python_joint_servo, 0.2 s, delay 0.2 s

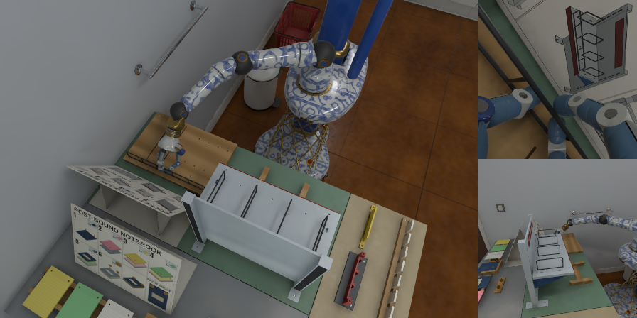R joints 62 88 73 46 -53 35 29, 728 -412 51, 74 0 -67, 34 -87 36, 17, tips 0 -23 147, 4 2 144, -18 10 147. Torso joints 533. Base. Camera 1152 129 1264, -44 -20 -88, -43 90 1
arm.servo_j([1.084, 1.537, 1.276, 0.800, -0.929, 0.616, 0.499])
arm.gripper.move(0.017)
arm.move_thumb(0.000, -0.023, 0.147)
arm.move_index(0.004, 0.002, 0.144)
arm.move_middle(-0.018, 0.010, 0.147)
torso.move(0.533)
base.move(0.000, 0.000, 0.000)

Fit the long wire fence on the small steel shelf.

arm.servo_j([1.094, 1.520, 1.315, 0.809, -0.969, 0.649, 0.529])
arm.gripper.move(0.016)
arm.move_thumb(0.000, -0.021, 0.147)
arm.move_middle(-0.018, 0.011, 0.146)
